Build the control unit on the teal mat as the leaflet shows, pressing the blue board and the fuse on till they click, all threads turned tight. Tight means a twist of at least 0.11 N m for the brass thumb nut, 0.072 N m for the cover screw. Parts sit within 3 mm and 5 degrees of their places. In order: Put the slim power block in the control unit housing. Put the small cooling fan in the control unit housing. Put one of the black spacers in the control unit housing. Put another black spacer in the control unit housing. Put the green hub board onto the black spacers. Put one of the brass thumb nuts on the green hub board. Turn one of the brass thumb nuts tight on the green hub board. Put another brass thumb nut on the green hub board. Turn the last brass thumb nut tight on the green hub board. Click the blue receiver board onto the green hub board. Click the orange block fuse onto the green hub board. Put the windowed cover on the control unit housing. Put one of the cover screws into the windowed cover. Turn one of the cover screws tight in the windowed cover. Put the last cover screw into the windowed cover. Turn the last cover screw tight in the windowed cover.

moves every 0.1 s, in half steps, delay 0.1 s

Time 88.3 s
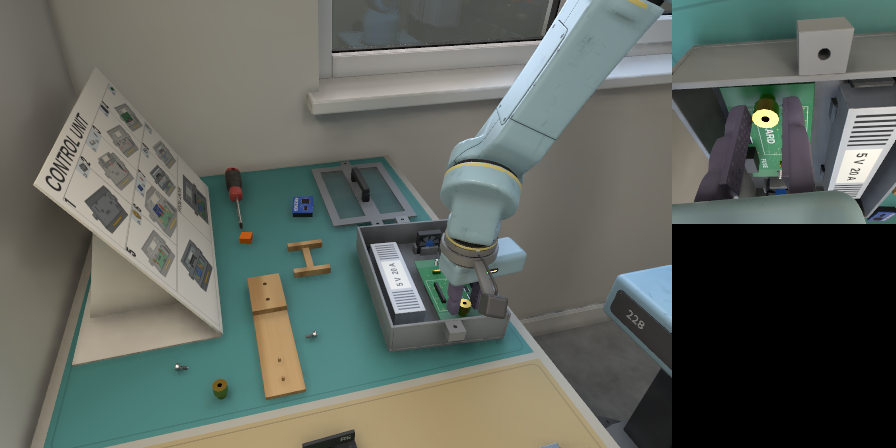C534 R542616366500600500408500461025e580493358

R508500491500392500500
R508500494499392501500
R511500497499392501500
R513500501500392500500
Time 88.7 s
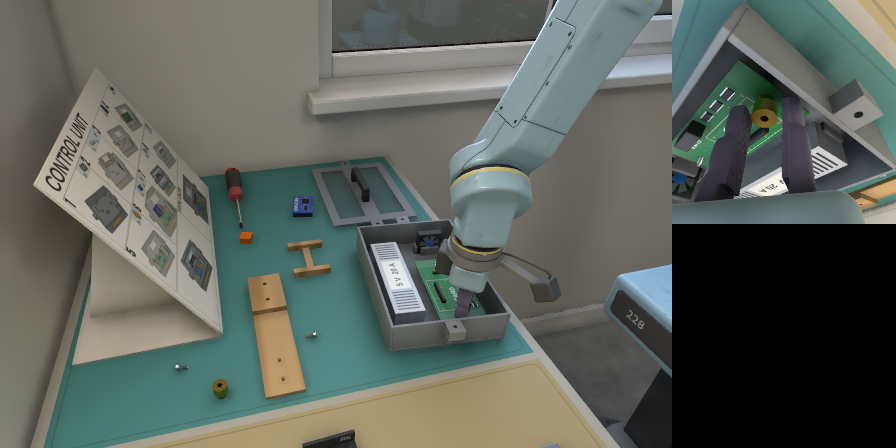C534 R544616364500600500465500406025e580493366

R510500501500390500500e504500541
R510500504500392500500e504502544
R510500506499392501500
R509500505499392501500
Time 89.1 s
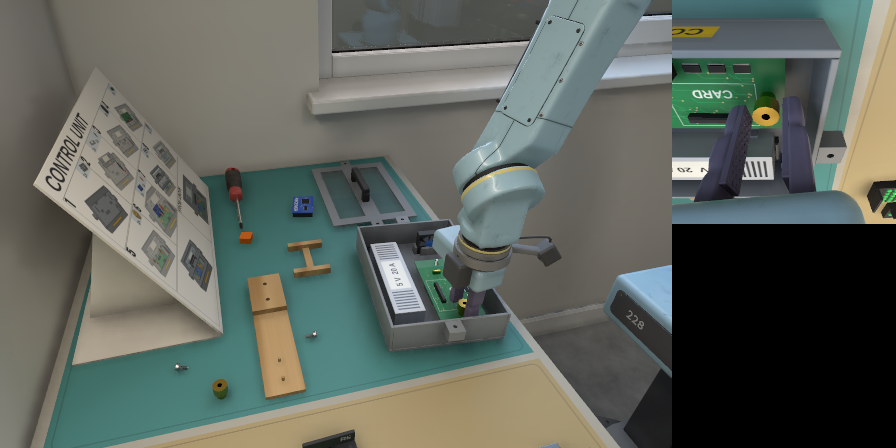C534 R546616364500600500545500411025e581493374

R506500508500392500500
R505500510500392500500
R502500510499392501500
R501500511499390501500
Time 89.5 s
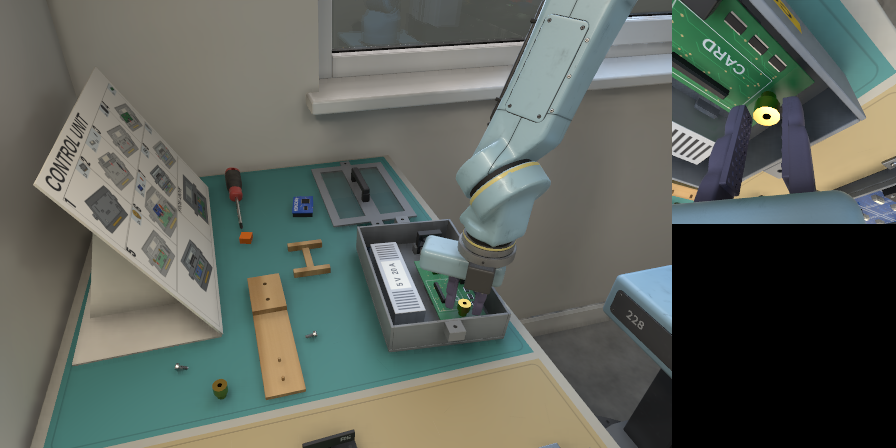C534 R547616366500600500593500462025e582494383

R498500511500392500500
R495500512500392500500
R494500510499392501500
R493500507499398501495
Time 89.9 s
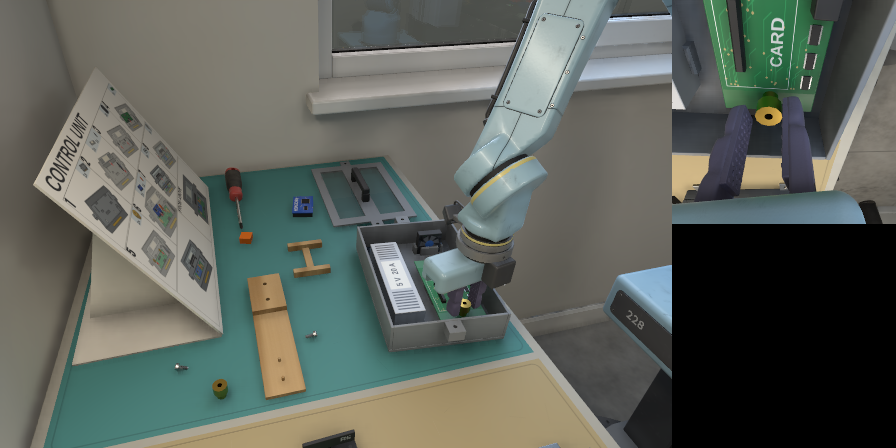C534 R547616368500600500586500551025e582496393

R493500502500436500500
R494500498500476500477
R498500496
hold
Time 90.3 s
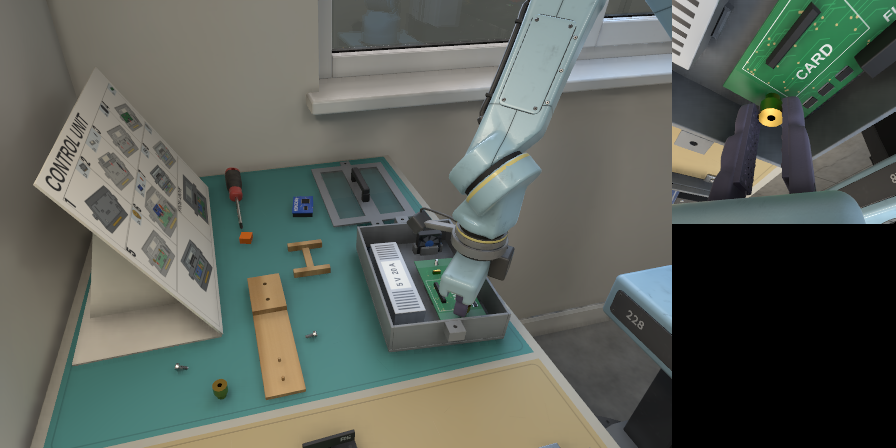C534 R546616369500600500552500586018e582498398

R500500497
hold
hold
R500500497500508500500
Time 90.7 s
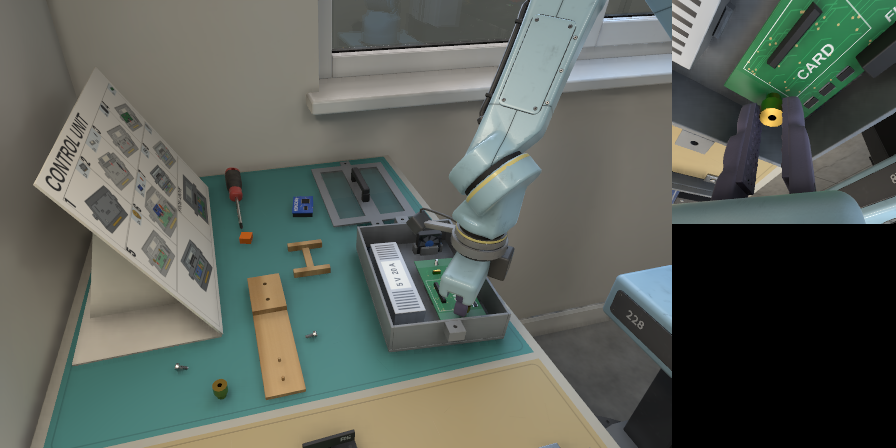C534 R546616369500600500551500586016e582498398

R502500494500546500500
R504500493500588500500
R505500491499610499500
R504500490499614499500
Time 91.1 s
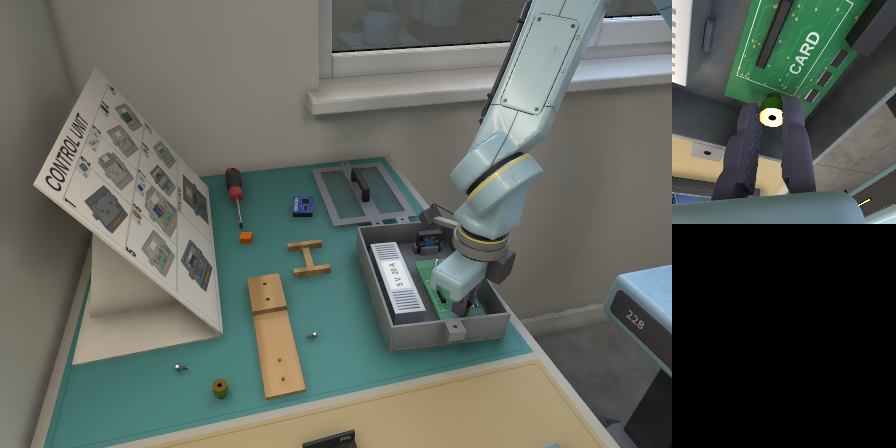C534 R546616369500600500577500564016e582497394

R502500489501618499500
R499502489501618499500
R497502489501618499500
R495502488500614500500
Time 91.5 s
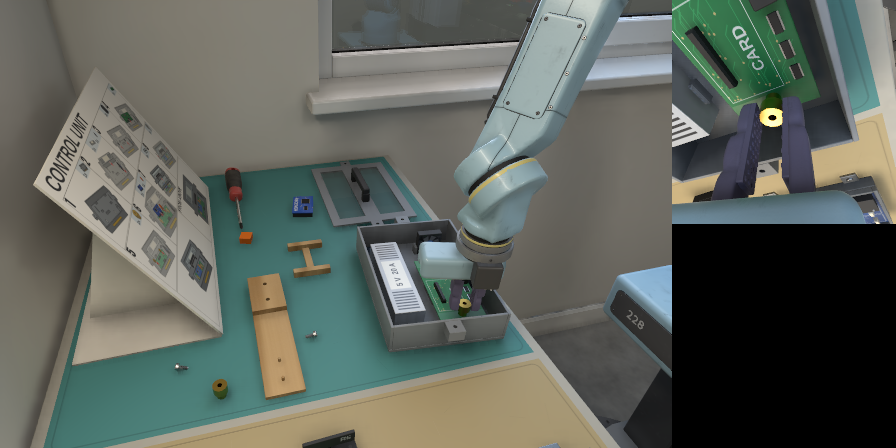C534 R547616367500600500600500495016e582494384

R495502490500594500500
R494502492500572500500
R496502496499560499500
R496502496499558499500
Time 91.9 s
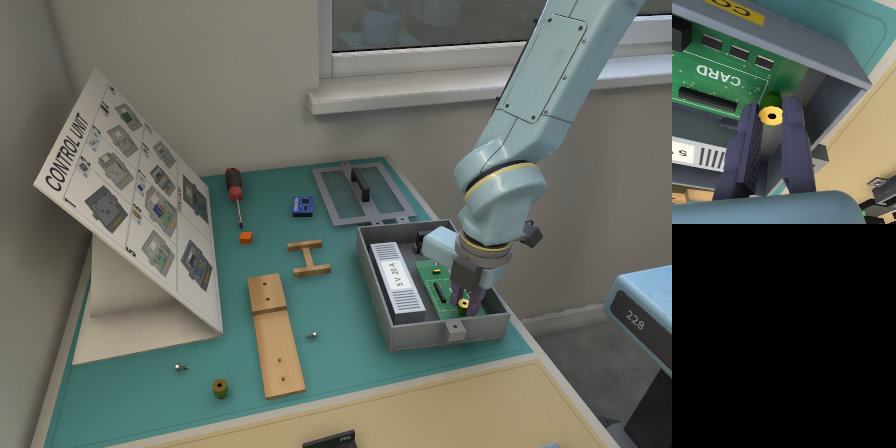C534 R546616365500600501565501424016e582493376

R496502496500558500500
R496502496500558500500e496500486
R497502497500556500500
R497502497500554500500
